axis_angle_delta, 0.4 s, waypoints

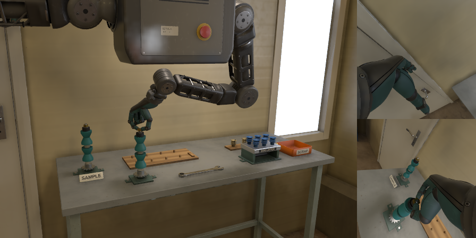R 204 45 197, 0 0 -100, 83 55 0, 6, tips 17 31 106, 18 59 108, 7 45 63, -10 43 56. L 456 444 598, 0 0 -100, -100 0 0, 96, tips 15 12 123, 21 -106 124, 4 -106 125, -13 -107 122. Base. Camera -863 361 509, 89 -40 -23, -41 -91 1

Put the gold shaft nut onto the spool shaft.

right position: -0.2 -0.2 -0.1; rotation: 0.00 -0.01 -1.00 51.4; gripper: 0.0; thumb: -0.1 0.3 -0.3; index: 0.1 -0.8 -0.4; middle: 0.0 0.0 0.0; ring: 0.0 0.0 0.0
left position: 0.0 0.0 0.0
base: 0.0 0.0 0.0
